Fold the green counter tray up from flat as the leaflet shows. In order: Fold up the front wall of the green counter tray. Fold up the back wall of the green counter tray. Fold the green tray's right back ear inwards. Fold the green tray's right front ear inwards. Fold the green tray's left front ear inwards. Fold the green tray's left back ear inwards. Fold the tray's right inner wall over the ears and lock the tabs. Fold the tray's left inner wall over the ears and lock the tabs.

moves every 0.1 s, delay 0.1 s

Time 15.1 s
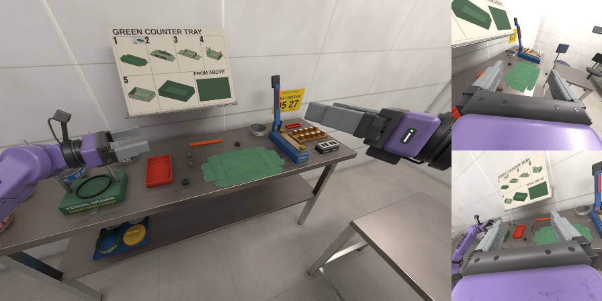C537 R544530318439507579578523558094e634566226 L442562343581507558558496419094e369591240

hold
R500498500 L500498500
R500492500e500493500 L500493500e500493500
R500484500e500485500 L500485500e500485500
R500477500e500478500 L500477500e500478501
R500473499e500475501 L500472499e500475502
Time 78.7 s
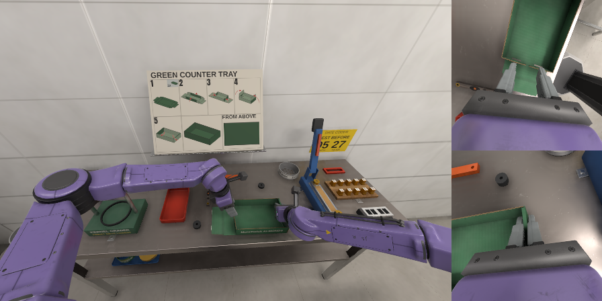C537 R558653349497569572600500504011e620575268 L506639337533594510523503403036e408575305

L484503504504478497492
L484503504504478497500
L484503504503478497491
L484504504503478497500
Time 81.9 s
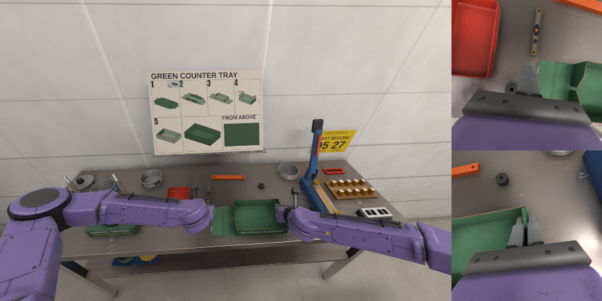C537 R558654349497569572600500504011e621577268 L478649341498582557600500504000e398583299

R500514501504501500500
hold
R500510501502501500500
R500506501
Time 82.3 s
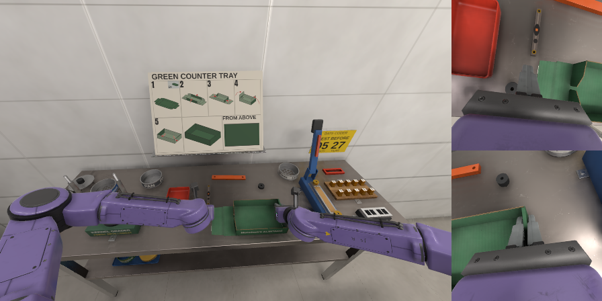C537 R558654350497569573600500504011e621577268 L478649341498582557600500504000e398583299

R500505501502501500500
hold
hold
hold
hold
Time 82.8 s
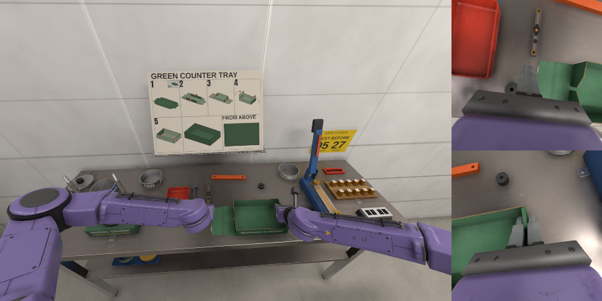C537 R558654349497570572600500504011e621577268 L478649341498582557600500504000e398583299

R500510501504501500500
R500515501505501500500
R500516501
hold
R500511501503501499500
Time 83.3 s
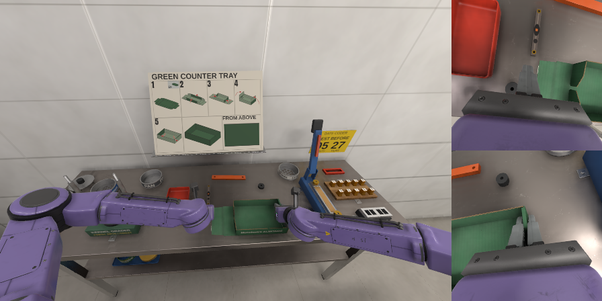C537 R558655350496569573600501504011e621578269 L478649341498582557600500504000e398583300

R500506501502501499500
R500504501
L500500501
hold
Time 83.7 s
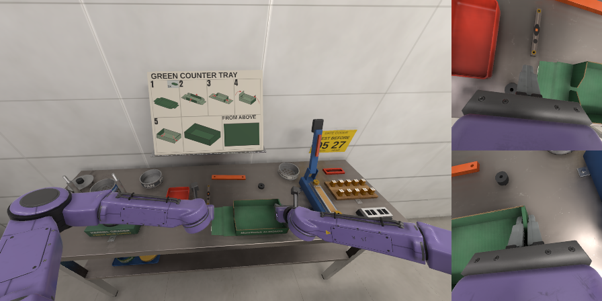C537 R558654349497570571600500504011e620577268 L478649341498582557600500504000e398583298

hold
hold
R501504502
R503505502
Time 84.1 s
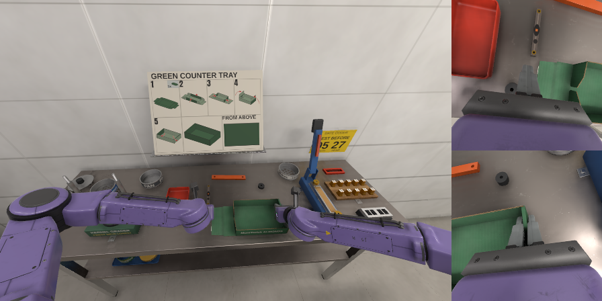C537 R558654349497570572600500504011e621577268 L478649341498582557600500504000e398583298

R504506502504501500500
R504509502
R505511502
R505513502505500500500
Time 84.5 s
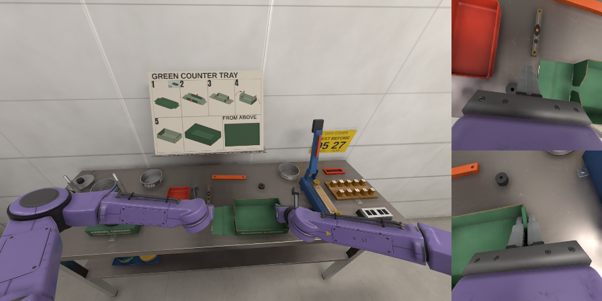C537 R559655350497570572600500504011e621577268 L478649341498582557600499504000e399583299

R505513502 L501501502500500501500
R505512502
R505509502504500499500 L502501502
R505505501503500499500
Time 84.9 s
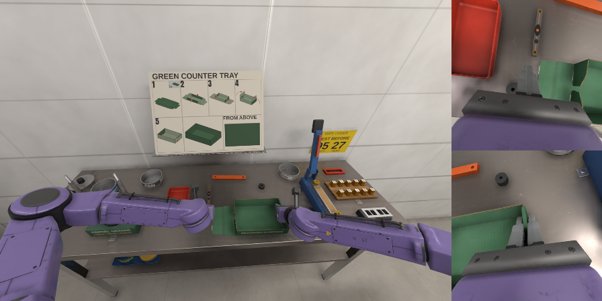C537 R559655350497569572600501504011e622577268 L478649341498582557600500504000e399583299

R504504501
hold
hold
R503504502503499500500
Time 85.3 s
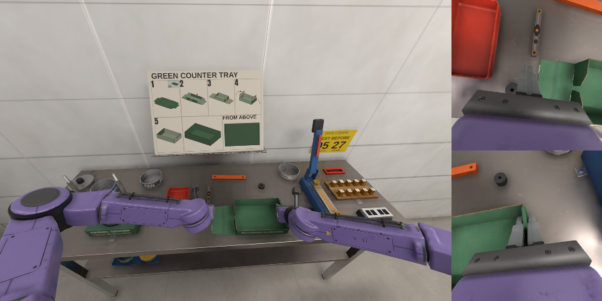C537 R559654349498569572600500503011e621577267 L478649341498582557600500504000e399583299

hold
hold
L512491502500508500500
L523482504500516500500
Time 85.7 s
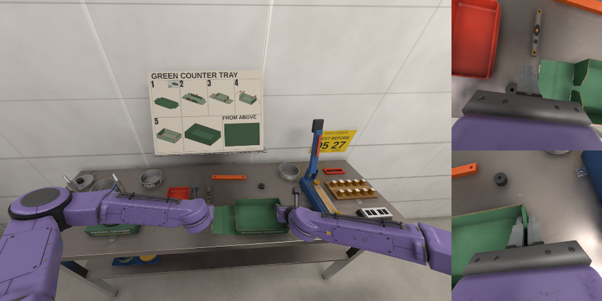C537 R559654349497570572600501503011e621577267 L479648341499582557600500501000e399583299

L535479506500522501500
L539483507499522501500
L543489507499523501500
L543491507499522500500
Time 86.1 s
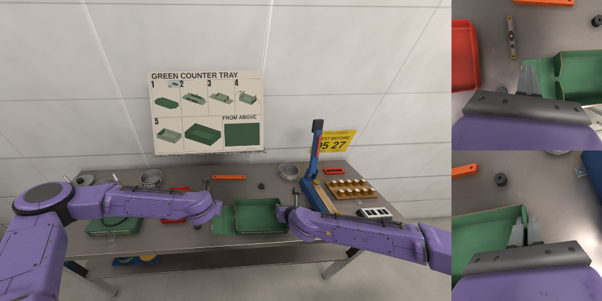C537 R559654349497570572600501503011e621577267 L492641343514582555597501474000e403580302

L544493506500523500500
L544494506500523500500
L544495506500523501500
L544496506499522501500e522506510
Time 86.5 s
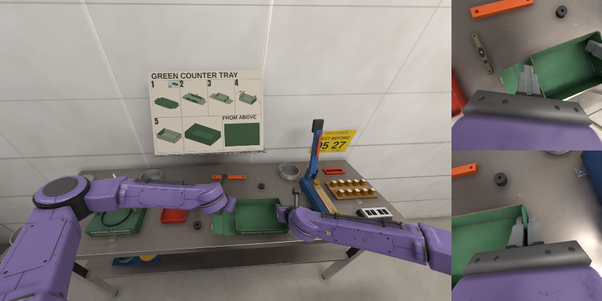C537 R559654349498570572600501503011e621577267 L508639345528583548585502447000e411580306

L544497506499522500500e525506510
L543498505499522500500
L543498505500523500500
L543498505500523500500
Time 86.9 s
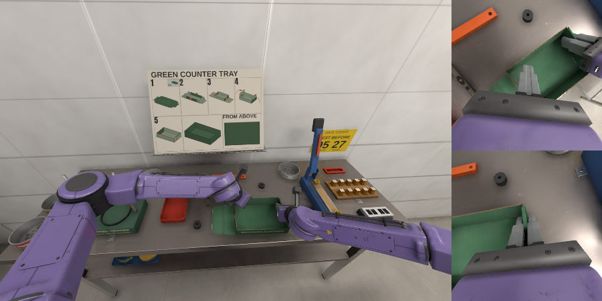C537 R559653349497570572600500503011e621576267 L524636347540584538567502426000e420580309

L543500505500523500500
L543501505500522501500
L542501505500522501500
L542501505499522501500
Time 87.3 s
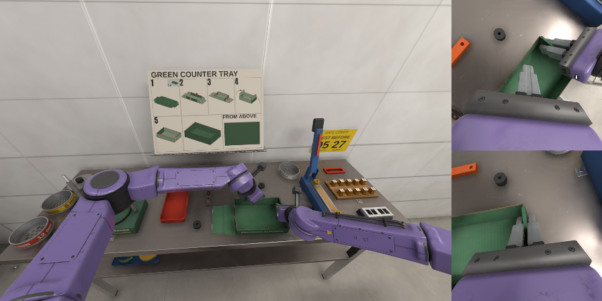C537 R559653349497570572600500503011e621576267 L539636348548584525543503410000e433581312

L542502505499523500500
L542504505499523500500
L541507505500523500500
L537510504500521501500
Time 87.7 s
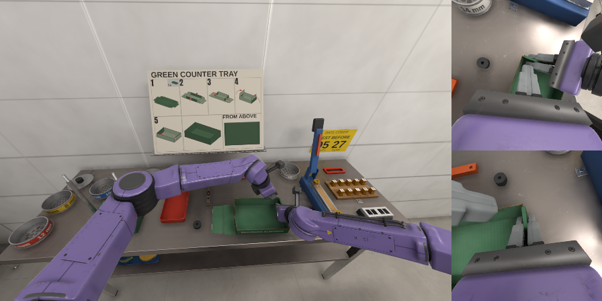C537 R559653349497570572600500503011e621576267 L554637350553585510515502401000e449584312

L525515502500514501500
R502504502 L512518501
L502519501
R501505502 L499517501
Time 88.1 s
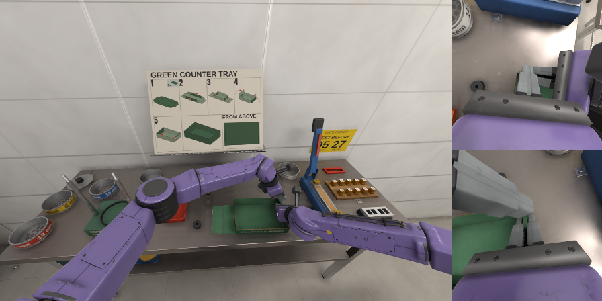C537 R559653349497570572600501503011e621576267 L560643350553585503502502400000e458588310

R501506502 L500514501
R502507502504499499500 L500512501
R502507502 L500513501
L500515501
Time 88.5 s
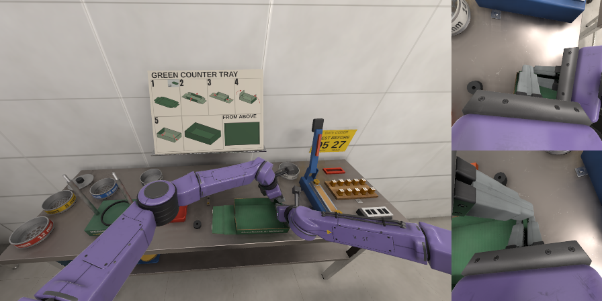C537 R559654350498570572600500503011e621577268 L561645351554584504503503400000e458589310

L500515501499500501500
L500512501
R502506502 L500499501
R502504502 L501485501
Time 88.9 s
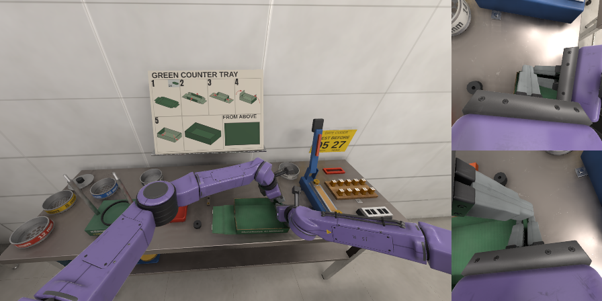C537 R559654350498570572600500503011e621576268 L560644351554584503503502400000e457590310

R502504502503499500500 L501482501
L501486500
L500496500
hold
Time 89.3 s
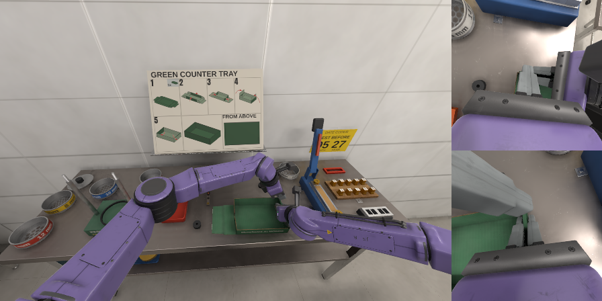C537 R559653349497570572600500503011e621576267 L560639351553585503503502400000e457586310

hold
hold
hold
L482502497
L464503494499500499500
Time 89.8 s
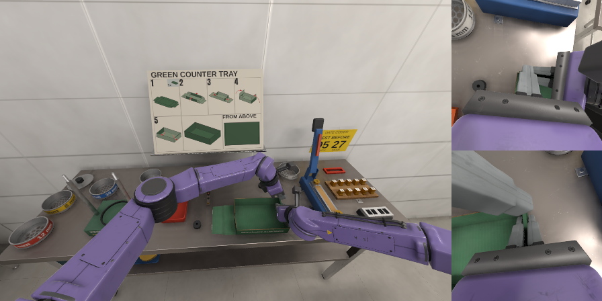C537 R559653349497570572600500504011e621576267 L560639350553585503503502400000e455586310

L450506492499500498500
L448509491
L450514490499500498500
L456518491
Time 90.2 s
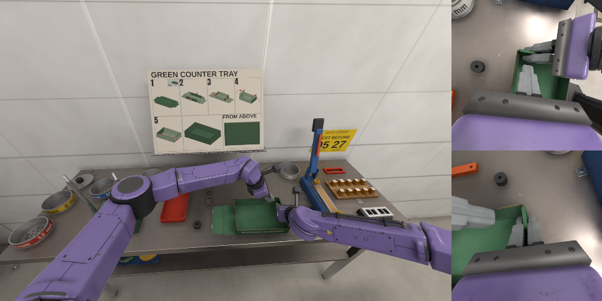C537 R559653349497570572600500504011e621576267 L543642347555584503503502400000e434588312

L475528494498501499500
L496535498
L507533500
R502504502503500500500 L506524501
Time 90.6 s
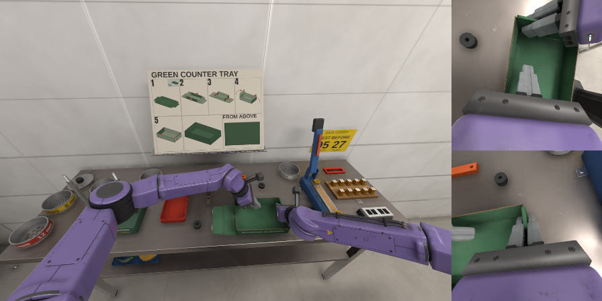C537 R559653349497570572600500504011e622576267 L535652345556583501502500400000e430593310

R502503501502500500500 L502515501
R501501501500500500500e498497502 L500510501
R503501501
R504501502
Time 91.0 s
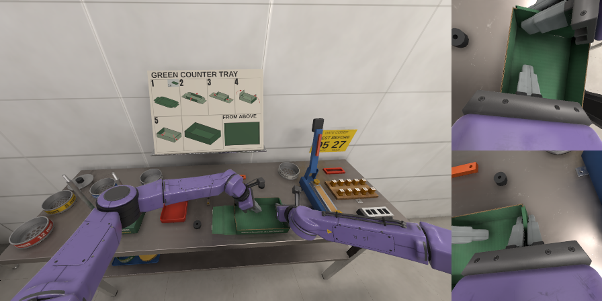C537 R559654350497571571600501503011e621575268 L536655345557582501502500400000e430595310

R505501502
R506501502
R507501502
R506501502
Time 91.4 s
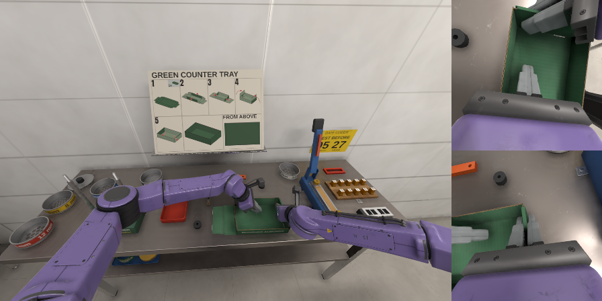C537 R560654349497571571600500503011e621575268 L537655345557582501502500400000e431595310

R505503502503500500500
R505505502504500500500
R504508503505500500500
R504510502505500500500
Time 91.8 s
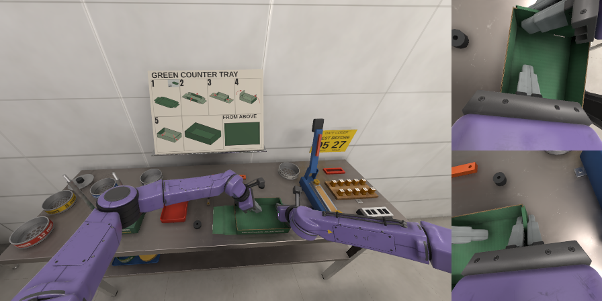C537 R560654350498570572600500503011e621576268 L537655345557582502502501400000e431595310

R504511502
hold
R502508502503500500500
R501505502502500500500
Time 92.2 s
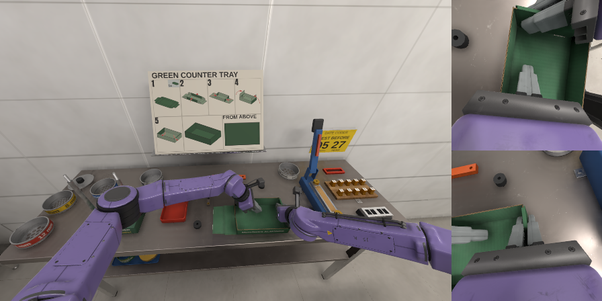C537 R560654350498569572600500503011e621576268 L537655346557582502502501400000e431595311

R501504502
hold
hold
L496494501
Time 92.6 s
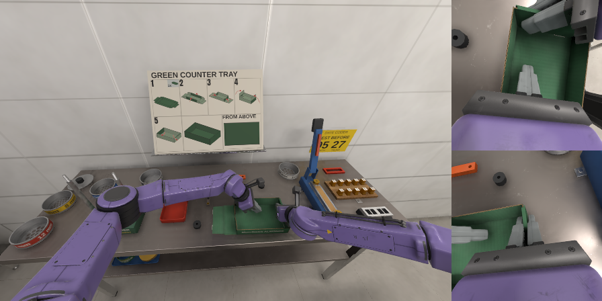C537 R559654350497570571600500504011e621575268 L536655346557582502502501400000e430595310

R501504502 L492478501499498501500e490491500
L490467501500491501500
L489465501500484500500
L485472501500480500500
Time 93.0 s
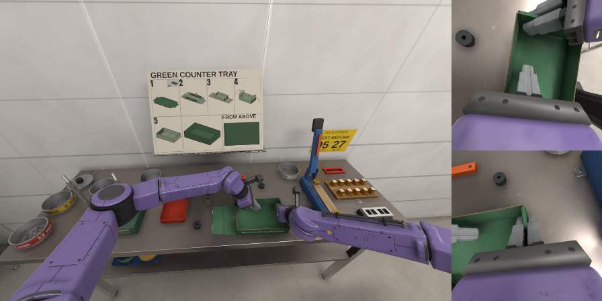C537 R559654349498570572600500504011e621576267 L533647345556583505508500400000e425591310

L480477502500478500500
L475482501500478500500
L472486500500478500500
L470489500500478500500
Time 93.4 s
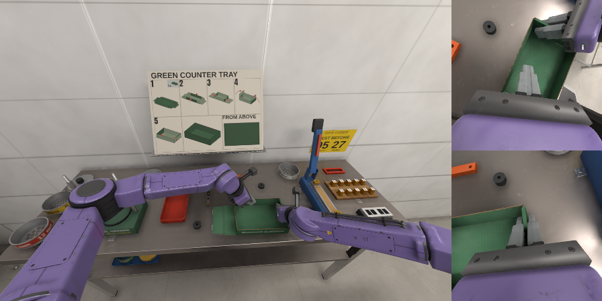C537 R559654349497570572600500504011e621576268 L526639345553582520535500406000e416585308

L469491500500477500500
L469493499500477500500
L468495499500478500500
L468497499499478500500
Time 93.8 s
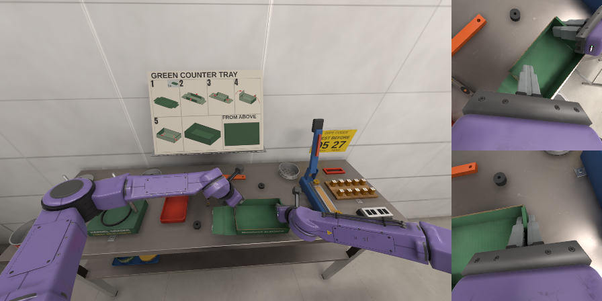C537 R559654349497570572600500504011e621576268 L514635344545582535560501420000e407582304

L467499499499478500500
L467502499499478500500
L466503498500478501500
Re500506500 L466505498500478501500e486501491
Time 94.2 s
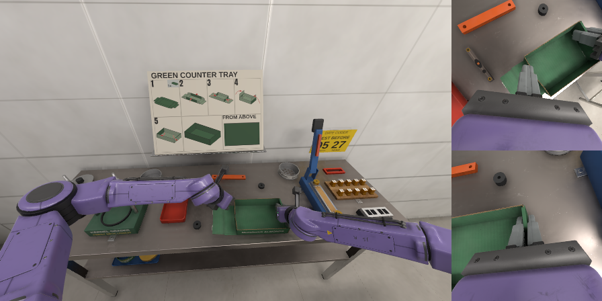C537 R559654349497570572600500504011e621576268 L501635344534582546580500440000e401581300

L467506498500477501500
L468510498500477500500
L469512498500478500500
L470517498500478500500
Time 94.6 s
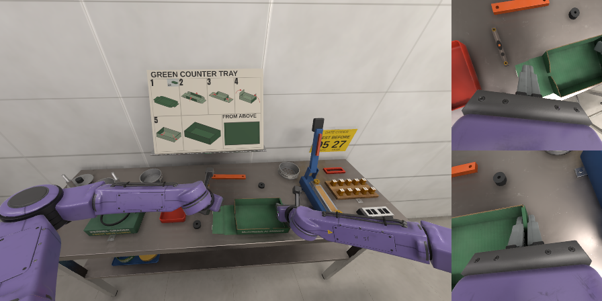C537 R559653349497570572600500504011e621575267 L489636343520582554594500466000e396581297

L473521498500478501500
L479525499500478501500
L485526499500479500500
L492519500500485500500
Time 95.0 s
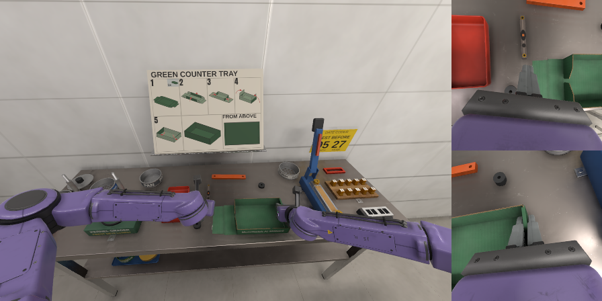C537 R559653349498570572600500504011e621575267 L480644342504582557600500493000e397583298

L497510500
hold
hold
hold
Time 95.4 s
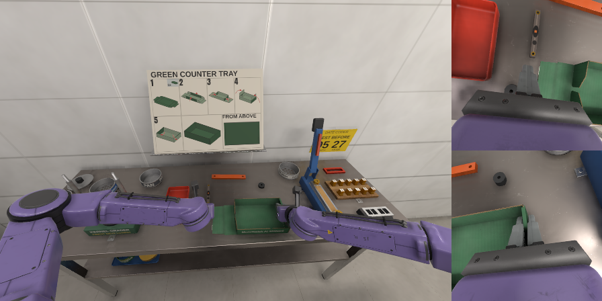C537 R559653349498570572600500504011e621575268 L478648341499582558600500503000e398584298

R501504502503500504500 L508510500
R502504502503500507500 L515519500500501500500
R502504502503500509500 L517520500
R502504502504500508500 L513513501
R502504502 L511506501
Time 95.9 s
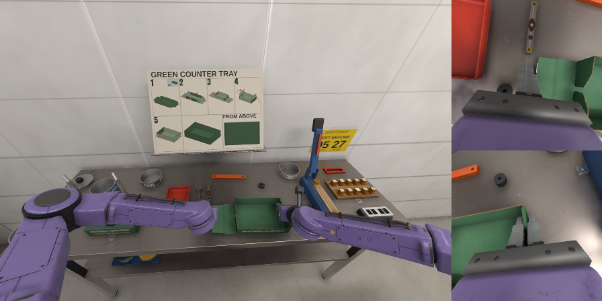C537 R559653349492570571600508504011e623576264 L482653341499582558600500502000e403587301

L510503501
R501504502503500498500 L511500501
R500504502503500495500 L512497500
R499504502503500493500 L514492500500500496500
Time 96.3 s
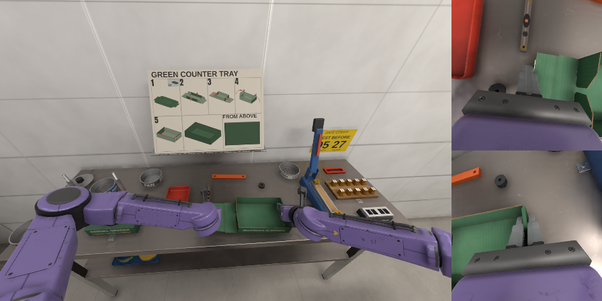C537 R560653349492569572600509503011e623576265 L486654341499582558600500502000e407587303

R500504502504500492500 L516489501500500492500e498505498
L519485501500500488500
L521483501500500485510
R500504502503500500500 L521483501500500484500
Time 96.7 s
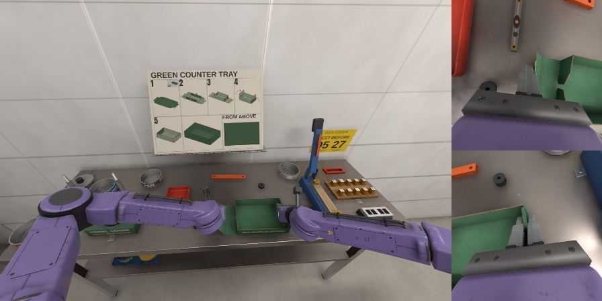C537 R560654349497569572600500504011e621575267 L491650341507581558599490502000e405589302

L521484501500500483521
R500504502 L519488501500501483500
L519492501500501484512
L519497501500500487500
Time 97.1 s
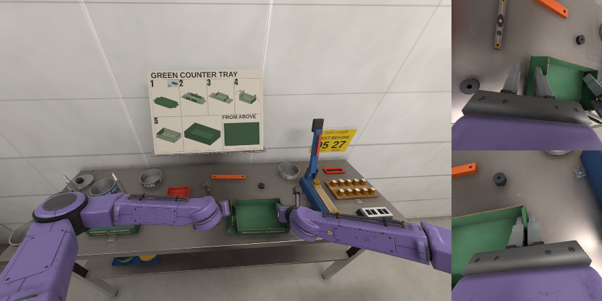C537 R559654349497569572600500504011e621575267 L499644342524578558595469502041e402592300

L522500501500500490495
L525502501501500494500
L525504502501500498495
L522506504501500505500
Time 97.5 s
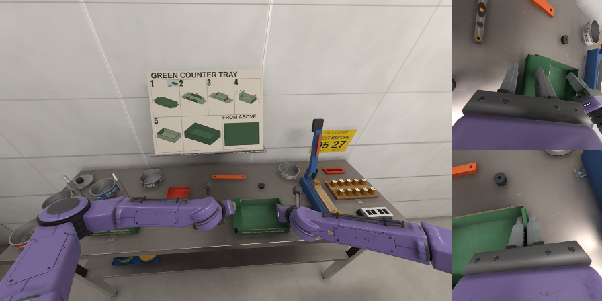C537 R559654349497570572600500504011e621575267 L507644342533574558591458502034e407595302

L516509506501500512500
L509512508502499516500
L504515509502499518500
L499516510503499519500
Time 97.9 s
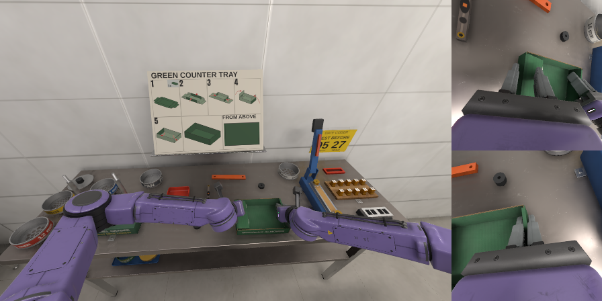C537 R559654349497570572600500504011e621575267 L512647344522577560596471502034e418593308

L495516510503499519497
L494515508504500518500
L495512506503500515500
L498507504502500510500
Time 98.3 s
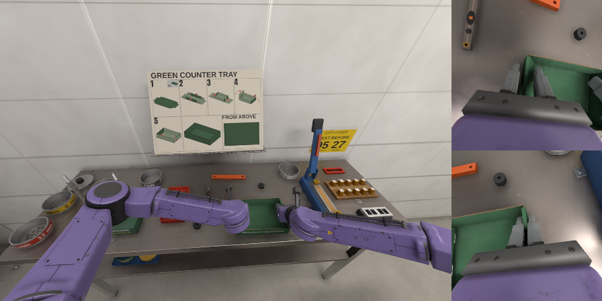C537 R559654349497570572600500504011e621575267 L511653347504577563600494501031e428589311

hold
L500502501
hold
L500501501500500500477
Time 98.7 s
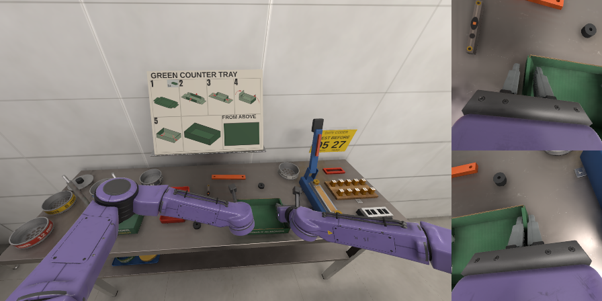C537 R559654349497570572600500504011e621575267 L510654347499577564600500502031e430588311

hold
hold
hold
hold
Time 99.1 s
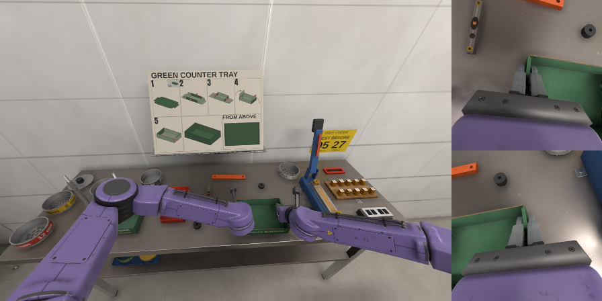C537 R559654349497569572600500504011e621575267 L511654347499576564600500502012e430588311

L500501501500500500496
hold
hold
hold
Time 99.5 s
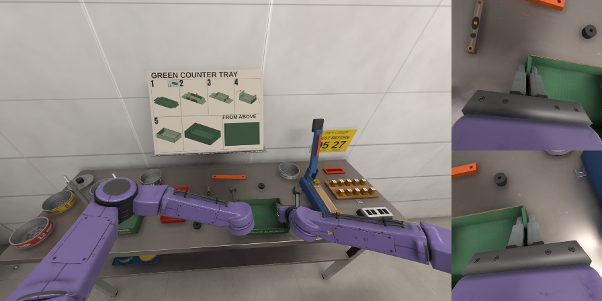C537 R559654349497569572600500504011e621575267 L510654347499576564600500502011e430588311

hold
L500501501503501501500
L499500501505501500500
L498500501507501500500
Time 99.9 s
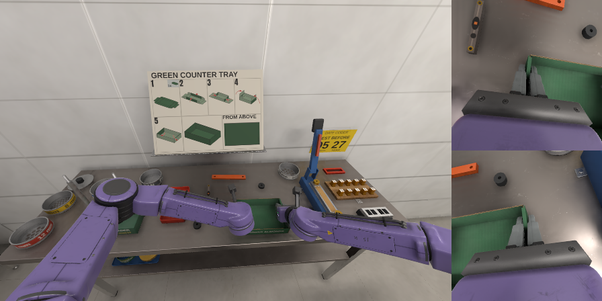C537 R559654349497569572600500504011e621575267 L510654347499575566600500502011e431588311

L497501501507500500500
hold
L497503501503501501500
L497505501502501501500
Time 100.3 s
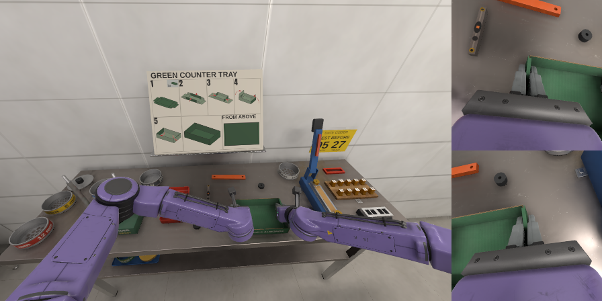C537 R559654349497569572600500504011e621575268 L510653347499570571600500502011e431588311

L497507501503501500500
L497510501504500500500
L497512501504500500500
L498513501
